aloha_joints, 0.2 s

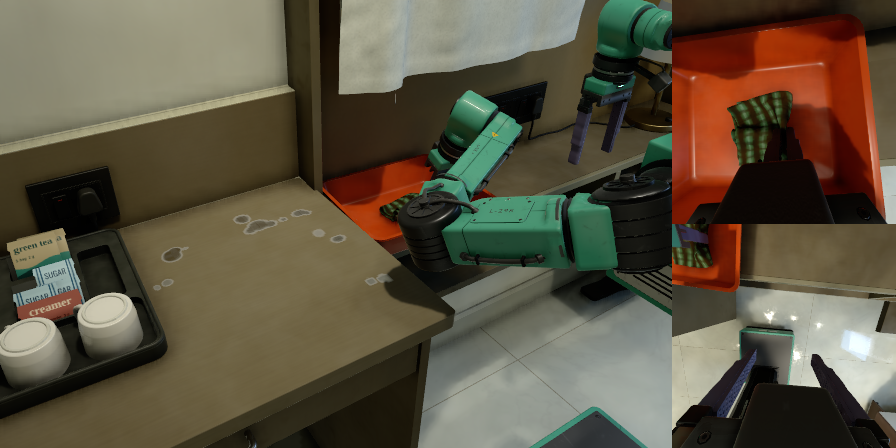R joints 114 52 -83 133 119 -98 84, 341 -107 180, 0 0 -100, 0 -100 0, 80. L joints 64 32 -70 105 51 -95 62, 536 94 33, 33 5 -94, -3 -100 -7, 6. Torso joints 546. Camera -213 770 644, 71 -43 -56, -52 -85 0
[1.123, 0.559, -1.229, 1.830, 0.895, -1.660, 1.090, 0.08, 1.988, 0.903, -1.443, 2.320, 2.074, -1.717, 1.472, 1.00, 0.546]

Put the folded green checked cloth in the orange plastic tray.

[1.124, 0.557, -1.229, 1.829, 0.895, -1.659, 1.090, 0.06, 1.988, 0.903, -1.443, 2.320, 2.074, -1.717, 1.471, 1.00, 0.546]
